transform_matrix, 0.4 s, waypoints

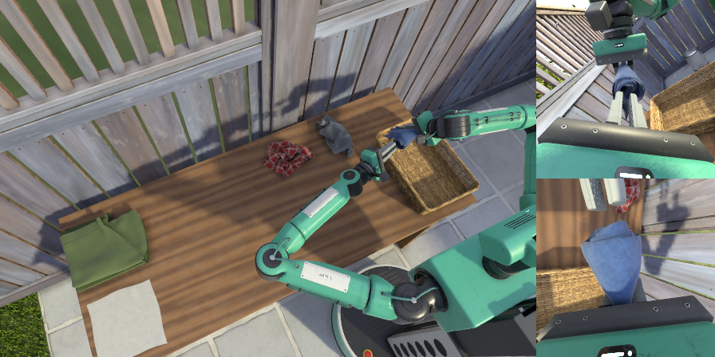R 575 -101 1179, 58 19 -79, 75 23 61, 15. L 529 -3 1199, 29 -96 0, -52 -16 -84, 11. Base. Camera 119 675 2326, 39 -19 -90, -43 -90 1
right matrix: -0.301 0.754 0.583 0.575 0.954 0.235 0.189 -0.101 0.006 0.613 -0.790 1.179; gripper: 0.015
left matrix: -0.805 -0.520 0.287 0.529 -0.241 -0.155 -0.958 -0.003 0.543 -0.840 -0.001 1.199; gripper: 0.011
base: 0.000 0.000 0.000

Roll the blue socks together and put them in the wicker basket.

right matrix: -0.240 0.792 0.561 0.584 0.971 0.201 0.131 -0.153 -0.009 0.576 -0.817 1.159; gripper: 0.012
left matrix: -0.805 -0.520 0.287 0.529 -0.241 -0.155 -0.958 -0.003 0.542 -0.840 0.000 1.199
